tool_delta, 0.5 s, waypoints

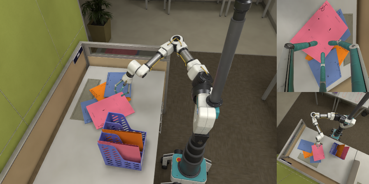R -201 1233 1119, -45 89 -5, -63 -28 73, 40, tips 0 -26 199, 22 13 200, -23 13 200. Base. Camera 1452, -3 74 67, 100 4 0

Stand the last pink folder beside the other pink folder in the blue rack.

R390451573451515438500t500500500i500499500m500500500 B500500500
